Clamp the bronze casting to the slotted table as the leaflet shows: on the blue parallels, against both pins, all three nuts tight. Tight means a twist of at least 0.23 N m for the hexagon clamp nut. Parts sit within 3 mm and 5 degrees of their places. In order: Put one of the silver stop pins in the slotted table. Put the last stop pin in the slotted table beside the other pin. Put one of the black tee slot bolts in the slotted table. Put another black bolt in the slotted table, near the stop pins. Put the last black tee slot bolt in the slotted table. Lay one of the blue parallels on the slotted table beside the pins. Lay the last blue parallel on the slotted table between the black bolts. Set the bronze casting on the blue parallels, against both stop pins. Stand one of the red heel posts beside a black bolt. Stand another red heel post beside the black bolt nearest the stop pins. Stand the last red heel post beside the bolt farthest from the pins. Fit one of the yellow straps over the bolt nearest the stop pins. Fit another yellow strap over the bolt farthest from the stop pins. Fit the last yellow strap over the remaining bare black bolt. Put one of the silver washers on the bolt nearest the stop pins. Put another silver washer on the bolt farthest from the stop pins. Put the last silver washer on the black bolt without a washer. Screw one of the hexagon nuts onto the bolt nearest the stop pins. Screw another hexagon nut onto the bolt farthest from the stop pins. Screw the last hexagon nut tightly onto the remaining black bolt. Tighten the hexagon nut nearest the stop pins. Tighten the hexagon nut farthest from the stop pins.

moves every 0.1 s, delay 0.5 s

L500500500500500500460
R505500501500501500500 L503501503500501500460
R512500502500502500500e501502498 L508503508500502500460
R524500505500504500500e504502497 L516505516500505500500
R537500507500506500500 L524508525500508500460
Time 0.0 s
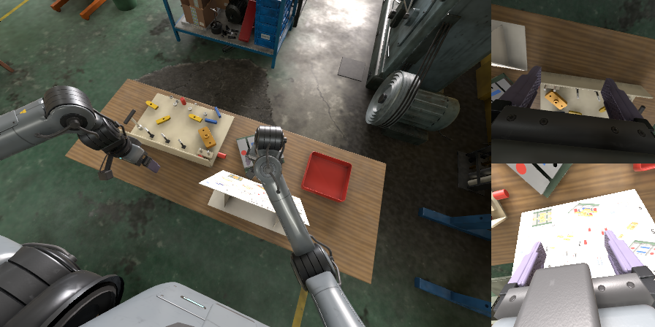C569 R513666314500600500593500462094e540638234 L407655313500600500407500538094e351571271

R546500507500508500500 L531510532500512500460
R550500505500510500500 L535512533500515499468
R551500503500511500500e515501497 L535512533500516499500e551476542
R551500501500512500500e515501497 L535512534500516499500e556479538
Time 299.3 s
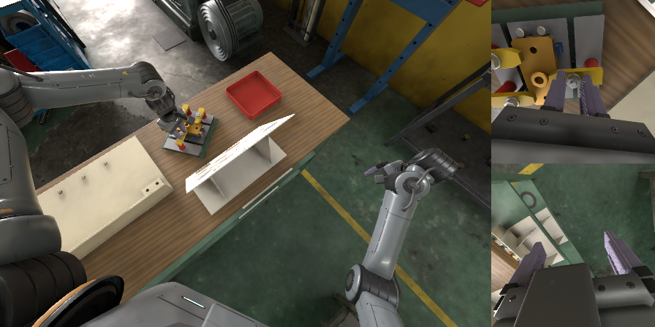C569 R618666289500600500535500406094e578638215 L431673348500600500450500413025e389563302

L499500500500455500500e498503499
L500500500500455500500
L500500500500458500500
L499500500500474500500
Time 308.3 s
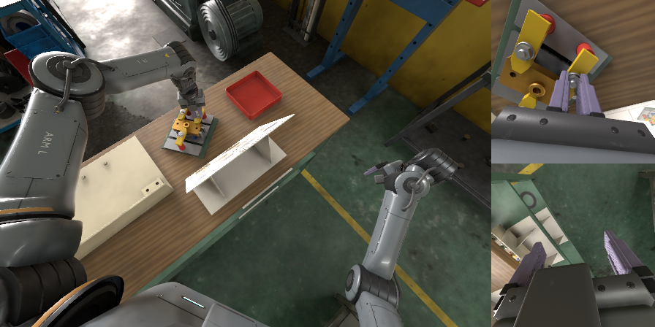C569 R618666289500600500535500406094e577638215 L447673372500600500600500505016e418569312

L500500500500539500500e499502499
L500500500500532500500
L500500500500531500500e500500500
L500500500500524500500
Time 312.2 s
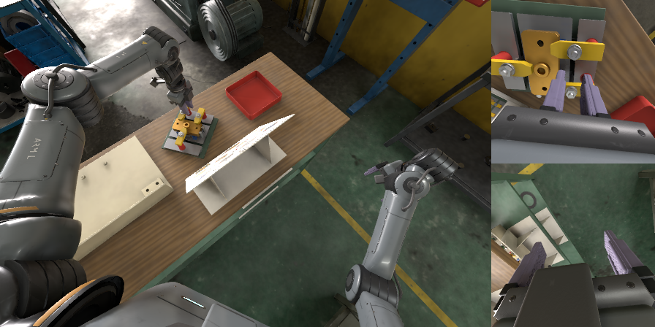C569 R618666289500600500535500406094e578638215 L437668375500600500528500596026e411575310

L494500501500448500500e499498500
L494499502500449500500
L493500502500449500500e500502500
L492501502500449500500
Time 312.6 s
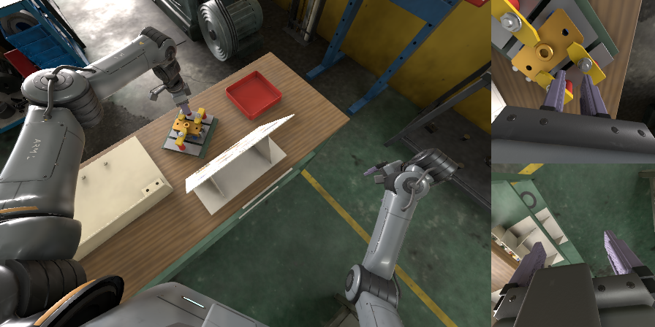C569 R618666289500600500535500406094e577639215 L435668375500600500460500591026e411575310

L494503502500459500500e501503499
L496509501500476500500e503505500
L498512501500489500500e504506499
L499513500
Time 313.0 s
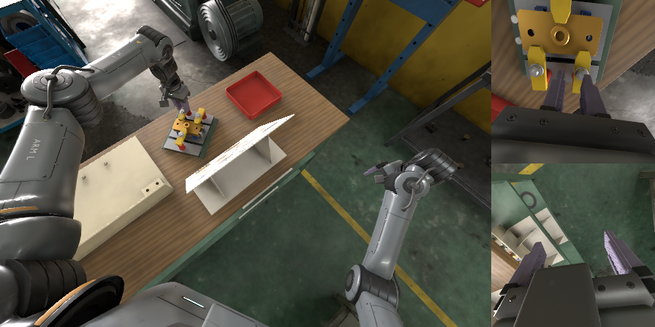C569 R618666289500600500535500406094e577638215 L432668376500600500407500536026e410576310

L500509500
hold
L500501500
hold
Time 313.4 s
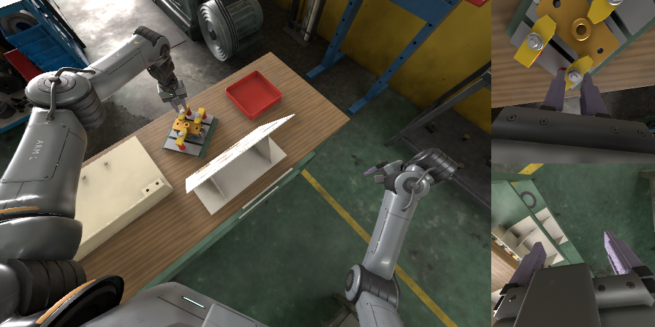C569 R618666289500600500535500406094e577638215 L429669377500600500405500468026e411577310

hold
L500500500500500500474
hold
hold
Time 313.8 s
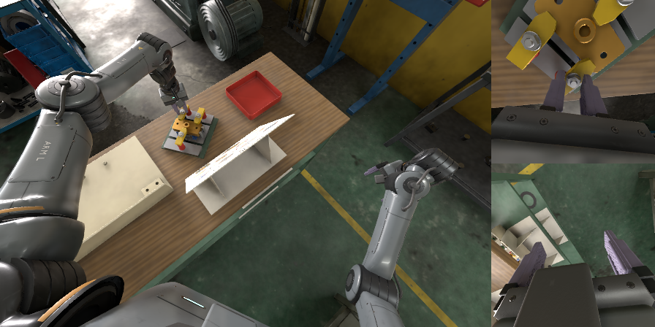C569 R618666289500600500535500406094e578638215 L429673377500600500406500465026e413579310

hold
hold
hold
L500500500500512500500
L500500500500533500500
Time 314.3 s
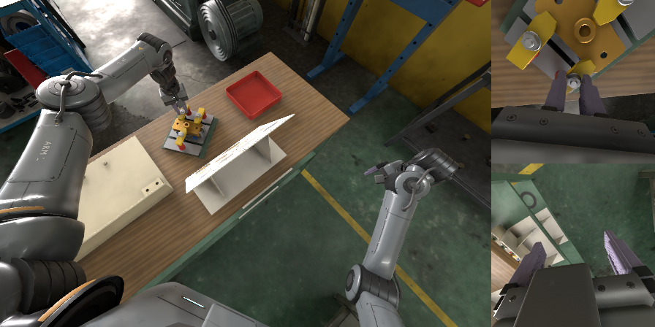C569 R618666289500600500535500406094e578638215 L429673377500600500406500465017e413579310

L500500500500547500500
L500500500500552500500
L500500500500552500500
L500500500500552500500e501489502
L500500500500553500500
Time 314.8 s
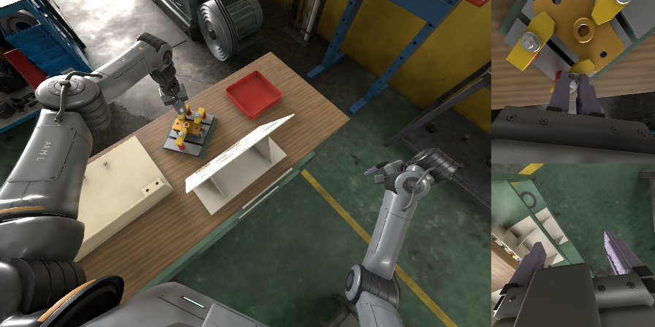C569 R618666289500600500535500406094e578638215 L429673377500600500404500472016e413579310

L500500500500552500500
L500500500500552500500
L500500500500552500500
L500500500500552500500e500498499
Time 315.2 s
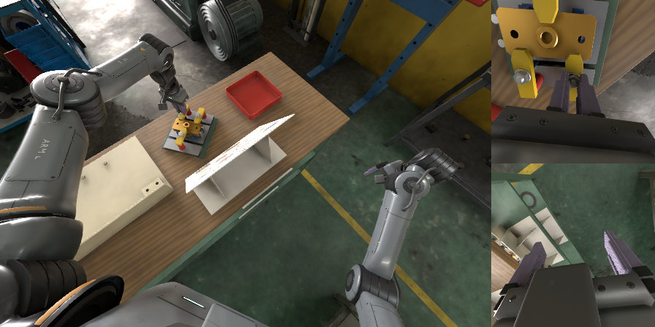C569 R618666289500600500535500406094e578638215 L429673377500600500411500545016e412577310

L500500500501552500500e496502499
L500500500501552500500e496501499
L500500500500553500500e500500500
L500500500500553500500
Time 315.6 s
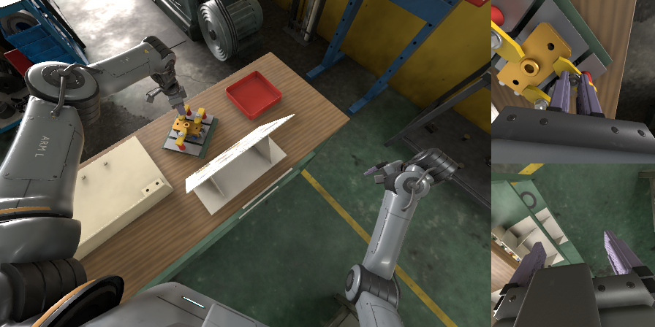C569 R618666289500600500535500406094e577638215 L429673377500600500471500596016e413572311

L500500500500552500500e500499500
L500500500500552500500e499503499
L500500500500553500500
L500500500500553500500e500499500
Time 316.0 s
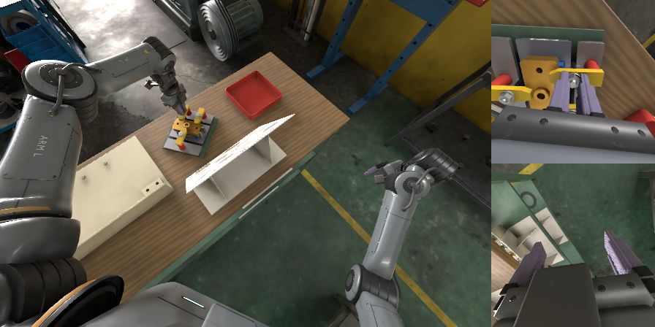C569 R618666289500600500535500406094e578638215 L429673377500600500548500588016e412572311

L500500500500553500500e500501501
L500500500500553500500e499502500
L500500500500553500500e500501501
L500500500500547500500
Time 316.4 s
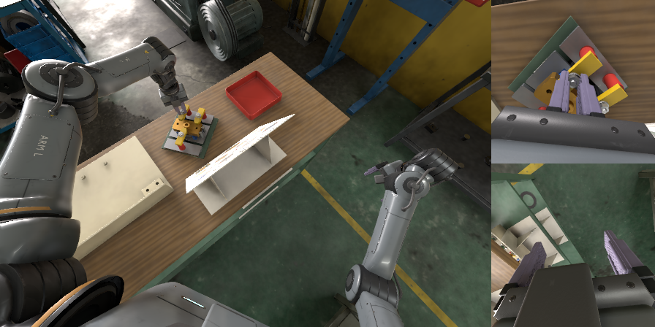C569 R618666289500600500535500406094e578639215 L429673377500600500597500526016e412572311

L500500500500538500500e500501500
L500500500500532500500
L500500500500530500500
L500500500500523500500e499503499
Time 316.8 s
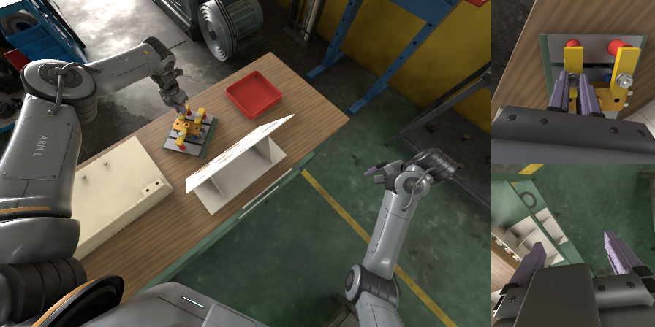C569 R618666289500600500535500406094e578639215 L428673377500600500590500457016e412572311

hold
L500499500500503500500
hold
hold
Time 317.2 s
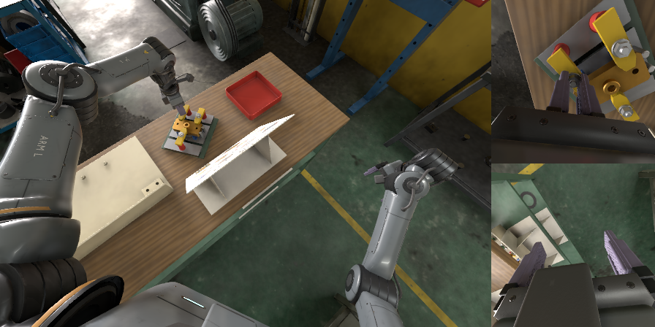C569 R618666289500600500535500406094e577638215 L428674377500600500541500409016e412572311

hold
hold
hold
hold
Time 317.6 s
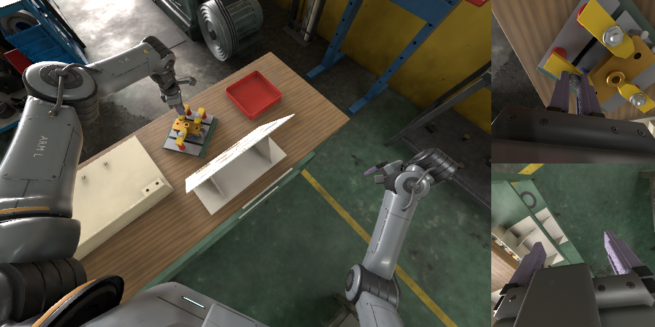C569 R618666289500600500535500406094e578638215 L428673377500600500522500402016e412573311

L500499500500509500500
L500499500500518500500
L500499500500522500500
L500498500500521500500
L500498500500513500500
L500498500500505500500
hold
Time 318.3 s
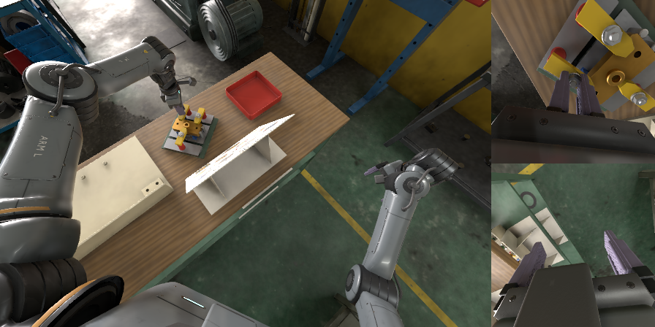C569 R618666289500600500535500406094e578638215 L428673377500600500520500402016e412572311

hold
L500498500500510500500
L500498500500519500500
L500498500500522500500
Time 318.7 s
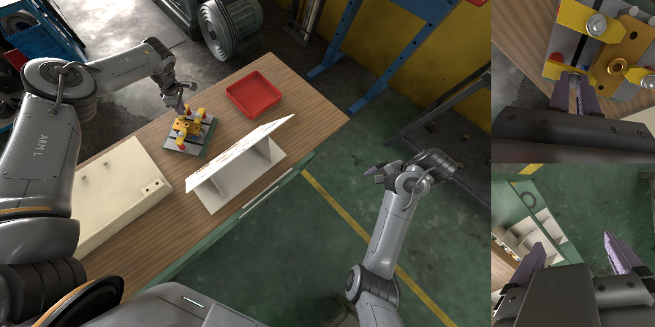C569 R618666289500600500535500406094e577638215 L428673377500600500490500400016e413571311

L500498500500521500500
L500498500500514500500
hold
hold
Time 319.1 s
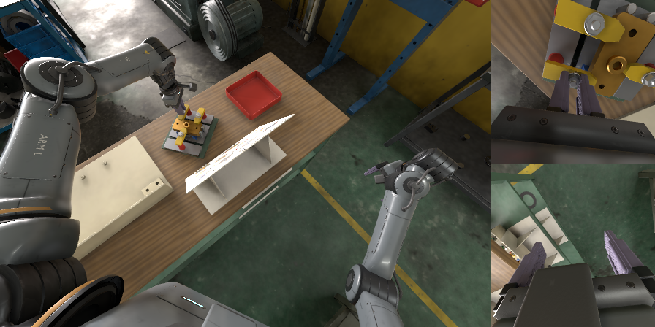C569 R618666289500600500535500406094e578638215 L428673377500600500484500401016e413571311

L500499501500502500510
L500499501500502500509
hold
L500499500500501500500
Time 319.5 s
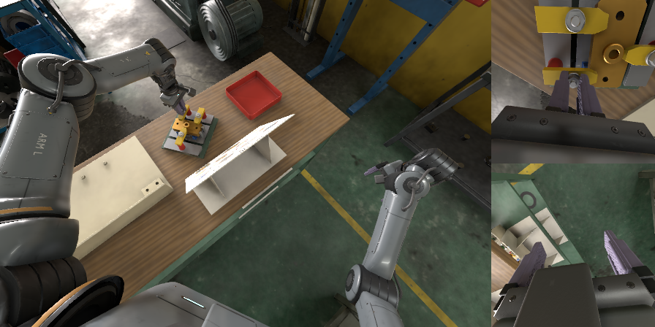C569 R618666289500600500535500406094e577638215 L428673377500600500459500409017e413569311

hold
hold
L499499500
L500492501
L500484499
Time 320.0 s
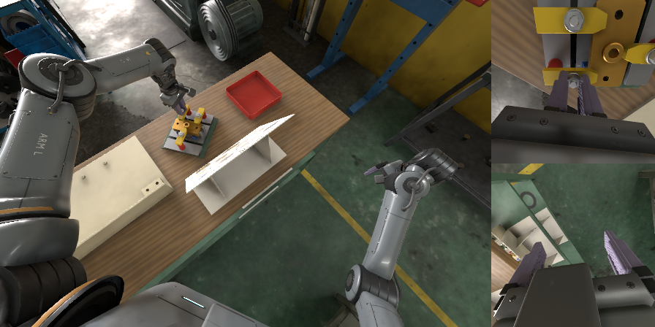C569 R618666289500600500535500406094e578638215 L429673377500600500457500410027e413569311

L502473494
L504466487
L507466477
L509471469
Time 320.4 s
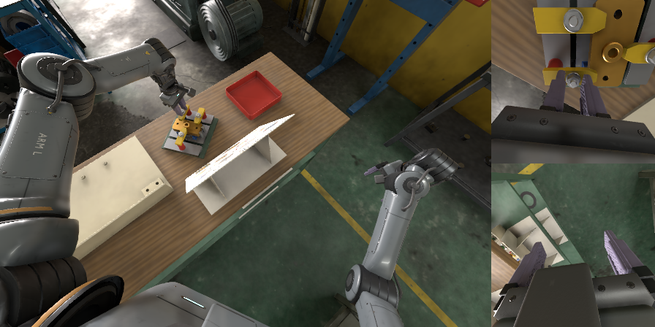C569 R618666289500600500535500406094e578638215 L429673377500600500457500410026e413569311

L508479473
L506487482
L503494492
hold
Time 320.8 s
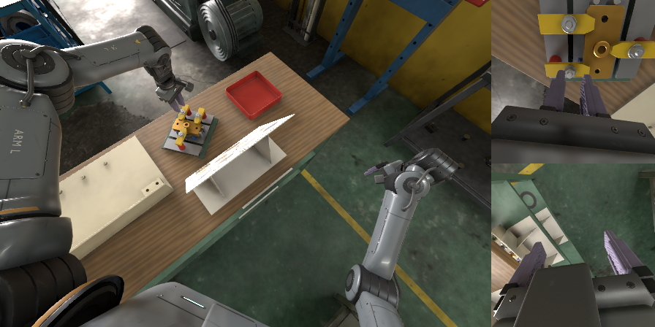C569 R618666289500600500535500406094e577638215 L429664375500600500457500410026e407561309

L500500499
hold
hold
hold
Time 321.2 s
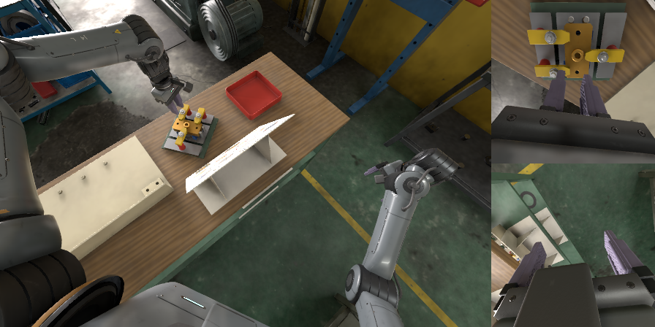C569 R618666289500600500535500406094e578638215 L433653364500600501457501410026e397553305

hold
hold
hold
hold
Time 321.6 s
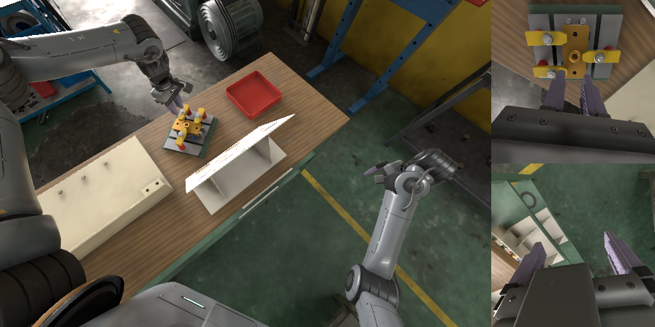C569 R618666289500600500535500406094e578638215 L433652362500600500457500410026e396553305

hold
hold
hold
hold
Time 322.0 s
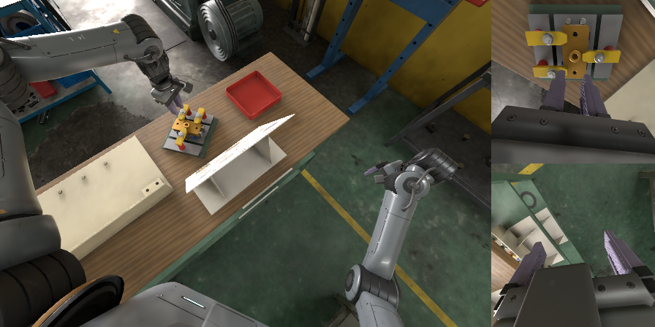C569 R618666289500600500535500406094e578638215 L433652362500600500457500410026e397553305

hold
hold
hold
hold
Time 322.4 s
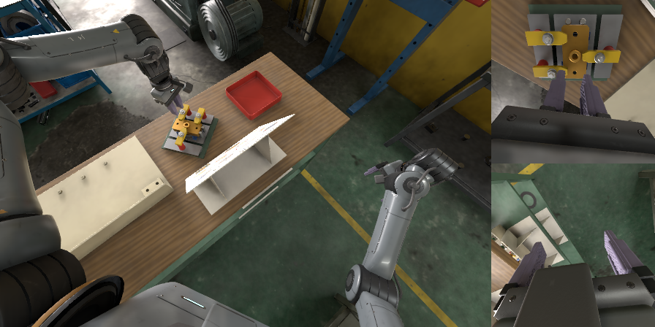C569 R618666289500600500535500406094e578638215 L433652362500600500457500410026e397553305

done
